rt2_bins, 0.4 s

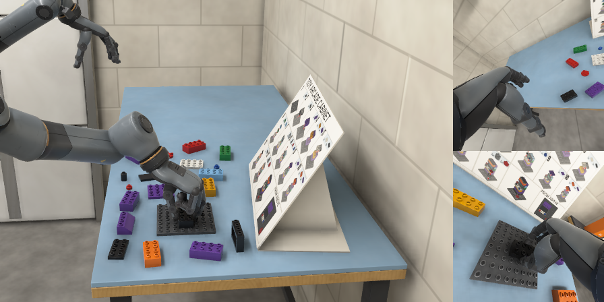R 458 -432 26, 1 1 -100, 70 -71 0, 13, tips 15 25 123, 25 65 124, 6 45 64, -14 43 56. L 525 124 249, 0 0 -100, -100 0 0, 96, tips 17 13 122, 29 -106 123, 6 -107 125, -18 -107 121. Base. Camera -114 -1295 617, 57 72 -39, 79 -61 2

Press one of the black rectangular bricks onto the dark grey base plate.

0 128 128 136 129 128 128 255 125 113 136 129 142 138 128 128 128 128 128 128 128 128 128 128 128 128 0 128 128 128 128 128 128 128 128 128 128 128 128 128 128 128
